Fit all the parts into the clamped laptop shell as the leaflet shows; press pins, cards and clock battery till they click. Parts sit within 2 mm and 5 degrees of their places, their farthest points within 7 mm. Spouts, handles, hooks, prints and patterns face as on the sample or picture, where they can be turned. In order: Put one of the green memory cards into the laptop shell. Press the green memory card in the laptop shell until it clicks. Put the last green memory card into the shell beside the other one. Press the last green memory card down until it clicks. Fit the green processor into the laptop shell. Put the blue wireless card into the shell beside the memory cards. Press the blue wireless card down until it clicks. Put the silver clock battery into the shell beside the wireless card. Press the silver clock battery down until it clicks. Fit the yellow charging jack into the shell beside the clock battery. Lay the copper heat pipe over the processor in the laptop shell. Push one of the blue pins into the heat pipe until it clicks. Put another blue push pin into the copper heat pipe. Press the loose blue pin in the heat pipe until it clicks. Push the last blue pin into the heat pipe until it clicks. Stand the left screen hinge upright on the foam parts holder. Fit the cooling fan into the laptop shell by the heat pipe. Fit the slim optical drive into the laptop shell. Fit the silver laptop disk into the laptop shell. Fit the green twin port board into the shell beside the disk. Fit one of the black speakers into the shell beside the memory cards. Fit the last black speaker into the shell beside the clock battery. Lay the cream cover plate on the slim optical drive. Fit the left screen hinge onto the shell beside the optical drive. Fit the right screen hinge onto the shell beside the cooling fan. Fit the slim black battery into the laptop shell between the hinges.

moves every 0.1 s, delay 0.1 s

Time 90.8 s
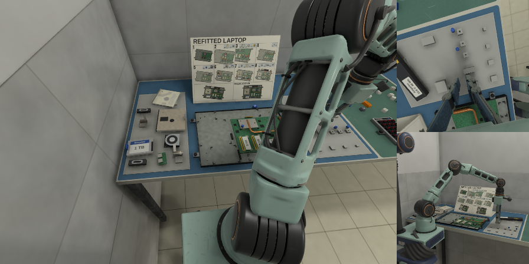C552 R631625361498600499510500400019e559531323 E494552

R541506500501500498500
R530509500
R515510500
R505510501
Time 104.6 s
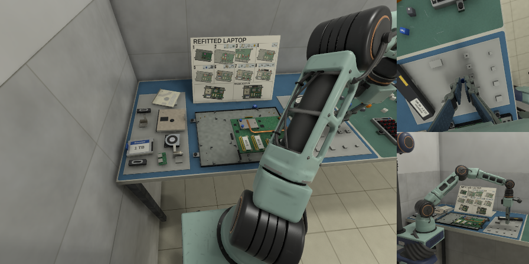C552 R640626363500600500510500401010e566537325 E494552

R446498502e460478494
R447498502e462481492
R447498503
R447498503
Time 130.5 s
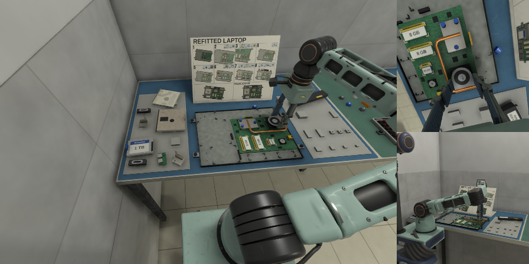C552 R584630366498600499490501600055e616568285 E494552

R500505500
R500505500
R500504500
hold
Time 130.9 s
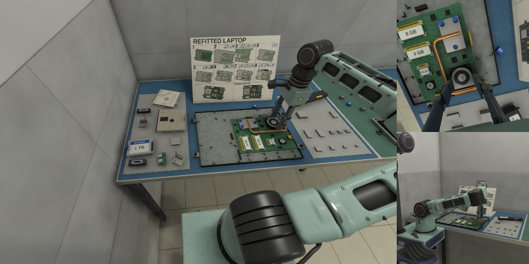C552 R584632367498600499490501600055e616569285 E494552

R500502500500500500500
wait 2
R500500500
R500499500500500500510
R500499500500500500505
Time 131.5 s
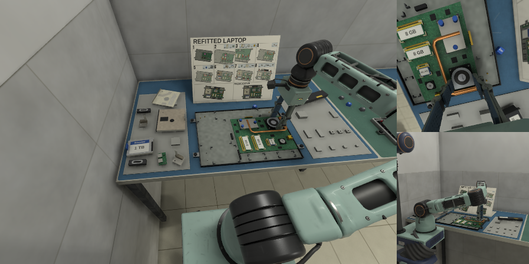C552 R584632367499600499490501600055e616568286 E494552

hold
hold
hold
hold
R500498501
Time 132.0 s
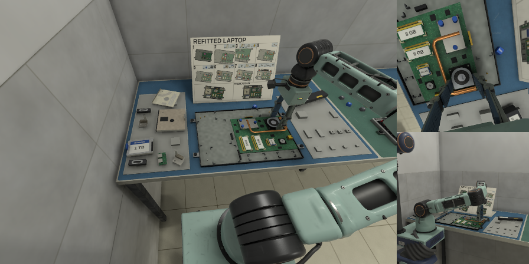C552 R584632367499600499490501600060e616568286 E494552

R499491501
R494485501500500499508e497494504
R477485501e495493509
R458489502500500500515e492490516
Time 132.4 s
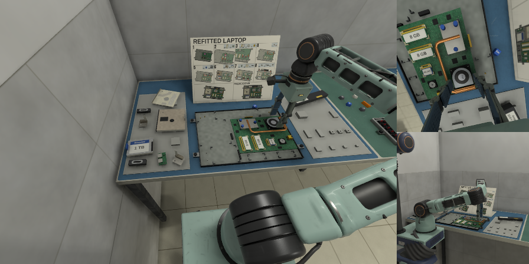C552 R582628367499600499490501600063e615567287 E494552

R448494502e489490522
R445497502500501500507e487491525
R445499502e485492527
R445499503500501501509e483492529
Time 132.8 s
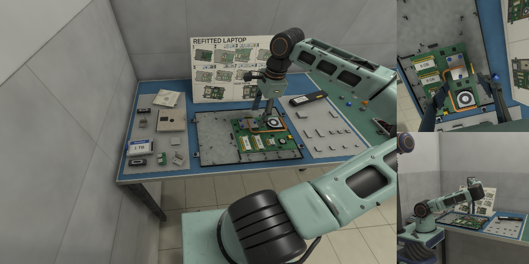C552 R556625368500600499491501600083e609561299 E494552

R445500502e481492530
R446499502500500501510e479492530
R446499502e476493530
R446499502500500501510e473493531
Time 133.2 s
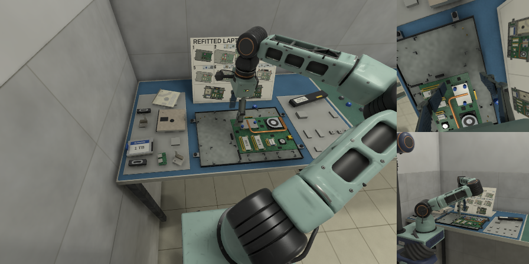C552 R535625368500600498492502600098e601559309 E494552

R447499502e471494530
R445499502501501501509e468494530
R445498502e465495529
R446498502500501501509e463495527
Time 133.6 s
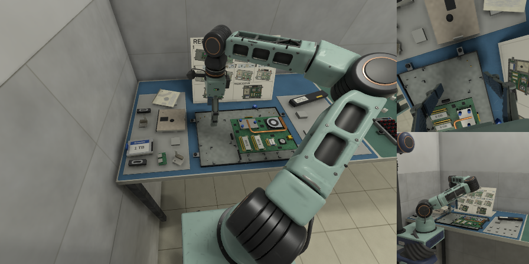C552 R512625369500600498493502600113e588555322 E494552

R445499503e460496526
R446499502500500501509e459498524
R448499502501500500500e459500522
R450500502501500500506e459501519
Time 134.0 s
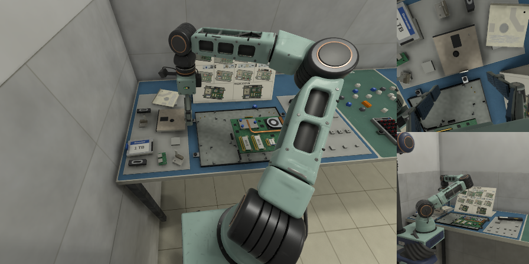C552 R488624370500600497494502600127e570553334 E494552

R458504501e466502514
R470508501e477505510
R484510501
R494510500500501501500
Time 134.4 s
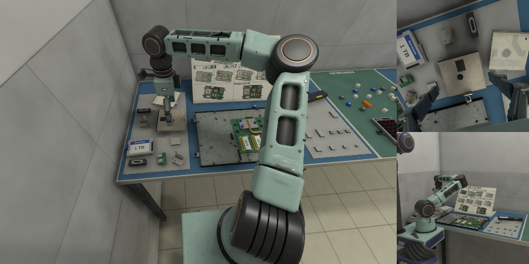C552 R471627370501600498494502600131e554554341 E494552

R500506500
hold
hold
hold
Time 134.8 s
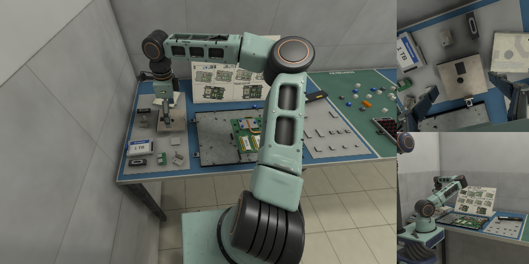C552 R471629370500600498495502600131e553556342 E494552

R499507500501499501500
R499514500
R499516500
R499514500
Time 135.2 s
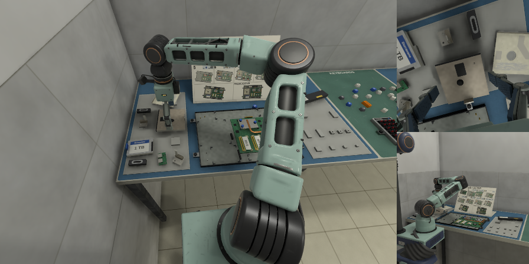C552 R471633370499600499494501600131e554557342 E494552

R500510500
R500505500
R500502500
hold
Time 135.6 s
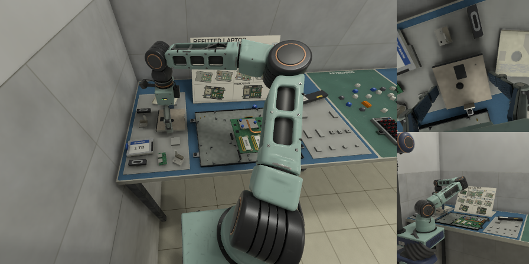C552 R470636370499600499494501600131e554558343 E494552

R500500500500500500484
hold
hold
hold
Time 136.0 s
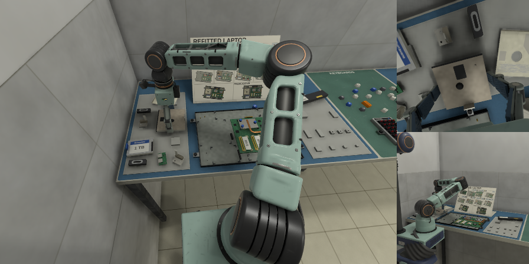C552 R470636370499600499494501600124e554558343 E494552

hold
hold
R501499500
R503494499
R508489497e508497496
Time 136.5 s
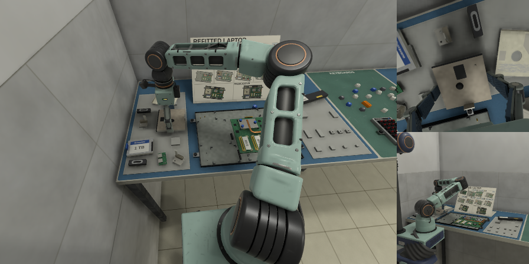C552 R471635370499600499494501600123e554558342 E494552

R522488493e522495491
R537490488500499500500e535493484
R544494485e541494480
R546497484e542497477
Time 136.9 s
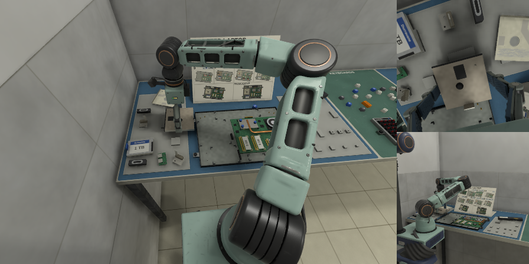C552 R482631366499600500493500600123e563556338 E494552

R548498483499499499500e542498474
R548498483e540500472
R546499484499499499500
R543501485
